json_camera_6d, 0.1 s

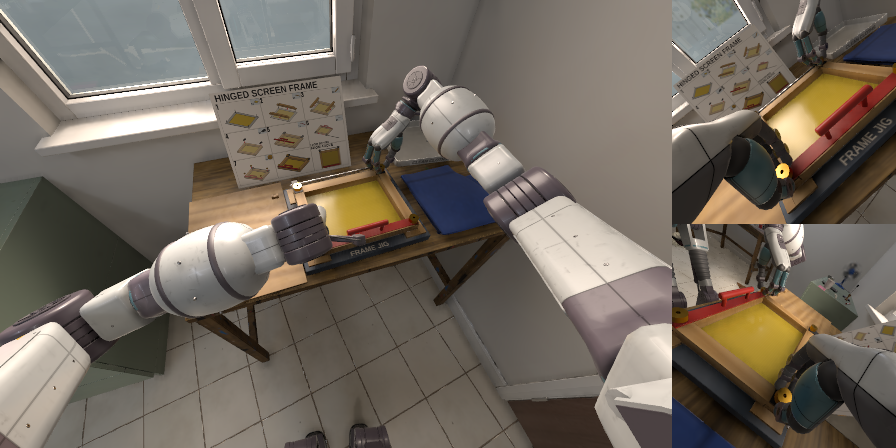R 154 -198 843, 2 60 80, -90 36 -25, 18, tips 20 39 152, 34 76 154, 9 78 153. L -49 53 659, 0 59 80, 12 80 -59, 18, tips 21 -39 152, 33 -77 153, 9 -78 154. Base. Head -8 54. Camera 641, 0 -59 -81
{"right": {"position": [0.154, -0.198, 0.843], "rotation": [0.441, 0.712, -0.546, -0.897, 0.364, -0.249], "gripper": 0.018, "thumb": [0.020, 0.039, 0.152], "index": [0.034, 0.076, 0.154], "middle": [0.009, 0.078, 0.153]}, "left": {"position": [-0.049, 0.053, 0.659], "rotation": [0.993, -0.094, 0.073, 0.119, 0.799, -0.589], "gripper": 0.018, "thumb": [0.021, -0.039, 0.152], "index": [0.033, -0.077, 0.153], "middle": [0.009, -0.078, 0.154]}, "base": [0.000, 0.000, 0.000], "head": [-0.134, 0.935]}

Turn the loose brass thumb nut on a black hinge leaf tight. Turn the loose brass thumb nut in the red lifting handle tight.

{"right": {"position": [0.154, -0.197, 0.842], "rotation": [0.011, 0.801, -0.598, -1.000, 0.015, 0.001], "gripper": 0.003, "thumb": [0.023, 0.050, 0.149], "index": [0.033, 0.069, 0.152], "middle": [0.009, 0.073, 0.152]}, "left": {"position": [-0.050, 0.054, 0.658], "rotation": [0.939, 0.274, -0.209, -0.345, 0.756, -0.556], "gripper": 0.003, "thumb": [0.022, -0.053, 0.148], "index": [0.032, -0.073, 0.152], "middle": [0.009, -0.070, 0.151]}, "base": [0.000, 0.000, 0.000], "head": [-0.133, 0.935]}
